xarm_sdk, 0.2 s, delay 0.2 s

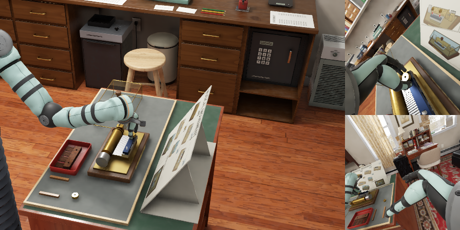R 412 -136 1079, -5 91 -41, 99 1 -10, 81, tips 13 -10 103, 18 89 104, 3 90 105. L 491 465 900, 0 0 -100, 43 -90 1, 27, tips 12 -19 104, 18 -59 106, 4 -60 106. Base. Camera 1328 -485 1894, -46 67 -58, 80 59 4
right.set_servo_cartesian([411.6, -135.6, 1079.0, -166.1, -64.8, 77.7])
right.set_gripper_position(850)
right.move_thumb(12.6, -10.3, 103.3)
right.move_index(17.8, 89.0, 104.3)
right.move_middle(3.4, 89.6, 105.3)
left.set_servo_cartesian([490.5, 465.0, 900.2, 179.6, -0.1, 25.7])
left.set_gripper_position(290)
left.move_thumb(12.3, -19.4, 104.4)
left.move_index(17.9, -59.1, 105.7)
left.move_middle(3.6, -59.7, 105.5)
base.move(0.0, 0.0, 0.0)

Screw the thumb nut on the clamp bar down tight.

right.set_servo_cartesian([411.6, -135.9, 1078.8, -166.2, -64.9, 77.8])
left.set_servo_cartesian([490.7, 464.7, 900.3, 180.1, -0.5, 25.2])
left.set_gripper_position(178)
left.move_thumb(12.2, -24.4, 104.4)
left.move_index(17.9, -52.4, 105.7)
left.move_middle(3.6, -53.7, 105.5)
base.move(0.0, 0.1, 0.0)
